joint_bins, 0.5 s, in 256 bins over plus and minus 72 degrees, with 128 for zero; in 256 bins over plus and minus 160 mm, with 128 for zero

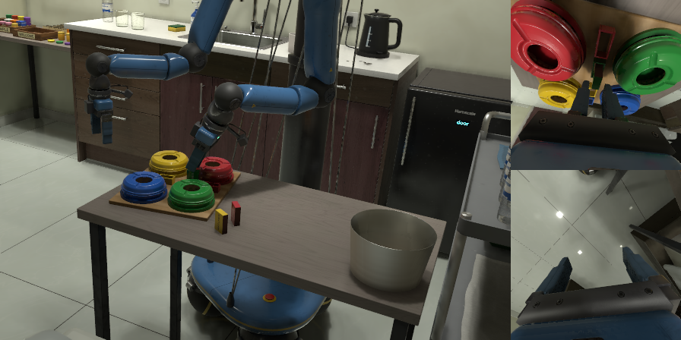R joints 0 17 79 0 -96 0, 539 -214 67, 0 0 -100, 0 100 0, 94. L joints 2 -14 114 18 -84 -50, 405 160 84, 27 -30 -91, 74 67 0, 25. Torso joints 729. Base. Camera 1059 1383 653, -53 -75 -38, -83 55 7

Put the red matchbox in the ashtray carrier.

128 128 128 128 128 128 255 142 134 131 122 109 89 85 128 128 128 128
